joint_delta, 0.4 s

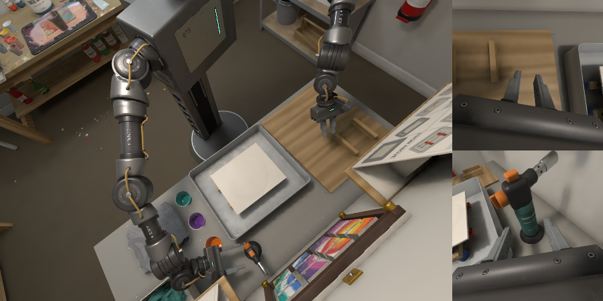R joints 60 53 -84 36 -25 60 -134, 645 -512 91, 55 71 -44, 79 -62 0, 58. L joints 95 19 -116 92 -39 -19 -51, 654 71 145, 49 -30 -82, -51 -86 0, 24. Torso joints 771. Base. Camera 645 -405 915, -33 21 -92, 78 62 -14

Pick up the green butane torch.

R500464493466514500507500 L500500500499500500500500 B500500500
